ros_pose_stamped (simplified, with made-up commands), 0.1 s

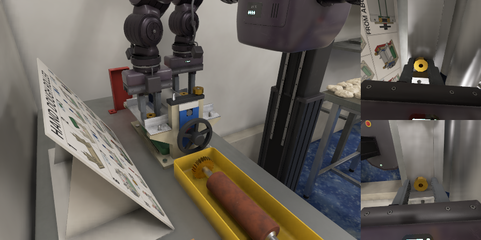R 363 -69 125, 0 1 -100, 100 0 0, 42. L 512 22 124, 0 0 -100, -100 1 0, 26. Base. Camera 696 526 391, -42 -78 -47, -88 48 -1
right_pose: {position: {x: 0.3627, y: -0.0688, z: 0.1245}, orientation: {x: -0.706, y: -0.708, z: -0.004, w: 0.001}}
right_gripper: {position: 0.0417}
left_pose: {position: {x: 0.5125, y: 0.0216, z: 0.1241}, orientation: {x: -0.703, y: 0.711, z: 0.002, w: 0.000}}
left_gripper: {position: 0.0263}
base: {forward: 0.0000, left: 0.0000, turn_left: 0.000}

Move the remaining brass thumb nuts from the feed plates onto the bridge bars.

right_pose: {position: {x: 0.3627, y: -0.0685, z: 0.1244}, orientation: {x: -0.706, y: -0.709, z: -0.003, w: 0.001}}
right_gripper: {position: 0.0207}
left_pose: {position: {x: 0.5130, y: 0.0219, z: 0.1239}, orientation: {x: -0.703, y: 0.711, z: 0.002, w: 0.001}}
left_gripper: {position: 0.0208}
base: {forward: 0.0000, left: -0.0001, turn_left: 0.000}
